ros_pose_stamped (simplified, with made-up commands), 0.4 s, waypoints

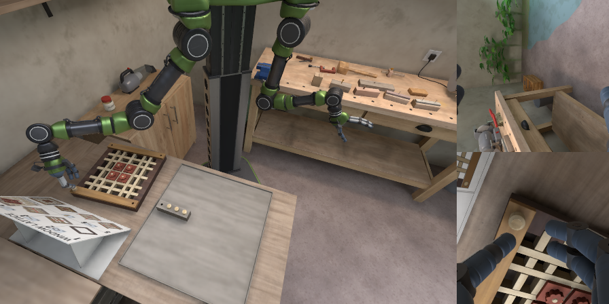R 213 -822 87, -5 4 -100, -100 6 5, 28, tips 0 -25 148, 12 20 146, -12 20 146. L 401 518 150, 66 62 -41, -30 -28 -91, 126, tips 0 75 145, 12 -74 147, -12 -74 147. Base. Camera 915 -400 882, -61 25 -75, 34 94 4
right_pose: {position: {x: 0.2132, y: -0.8216, z: 0.0866}, orientation: {x: 0.686, y: -0.727, z: -0.030, w: 0.004}}
right_gripper: {position: 0.0283}
right_thumb: {thumb_x: 0.0000, thumb_y: -0.0252, thumb_z: 0.1477}
right_index: {index_x: 0.0115, index_y: 0.0200, index_z: 0.1463}
right_middle: {middle_x: -0.0115, middle_y: 0.0205, middle_z: 0.1464}
left_pose: {position: {x: 0.4015, y: 0.5183, z: 0.1498}, orientation: {x: -0.771, y: 0.335, z: -0.213, w: 0.497}}
left_gripper: {position: 0.1261}
left_thumb: {thumb_x: 0.0000, thumb_y: 0.0752, thumb_z: 0.1454}
left_index: {index_x: 0.0115, index_y: -0.0740, index_z: 0.1466}
left_middle: {middle_x: -0.0115, middle_y: -0.0741, middle_z: 0.1465}
base: {forward: 0.0000, left: 0.0000, turn_left: 0.000}

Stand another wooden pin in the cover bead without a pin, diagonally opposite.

right_pose: {position: {x: 0.2980, y: -0.6938, z: 0.0967}, orientation: {x: 0.673, y: -0.739, z: -0.026, w: 0.008}}
right_gripper: {position: 0.0255}
right_thumb: {thumb_x: 0.0000, thumb_y: -0.0222, thumb_z: 0.1457}
right_index: {index_x: 0.0115, index_y: 0.0205, index_z: 0.1459}
right_middle: {middle_x: -0.0115, middle_y: 0.0206, middle_z: 0.1464}
left_pose: {position: {x: 0.4018, y: 0.5201, z: 0.1487}, orientation: {x: -0.772, y: 0.335, z: -0.214, w: 0.496}}
left_index: {index_x: 0.0115, index_y: -0.0741, index_z: 0.1465}
